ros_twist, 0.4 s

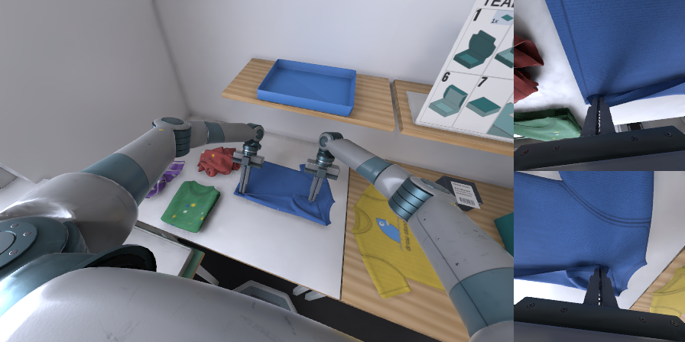R 592 -79 810, -46 0 -89, -1 -100 0, 3. L 540 226 809, -62 0 -78, -1 -100 0, 3. Base. Head 18 52. Camera 129 24 1533, 58 19 -79, 31 -95 0

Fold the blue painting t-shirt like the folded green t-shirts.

right_twist: {linear: {x: 0.000, y: 0.002, z: -0.001}, angular: {x: 0.00, y: 0.04, z: 0.00}}
right_gripper: {position: 0.000}
left_twist: {linear: {x: 0.000, y: 0.000, z: 0.001}, angular: {x: 0.00, y: 0.03, z: 0.00}}
left_gripper: {position: 0.002}
cmd_vel: {linear: {x: 0.000, y: 0.000}, angular: {z: 0.000}}
head: {pan: 0.00, tilt: 0.00}
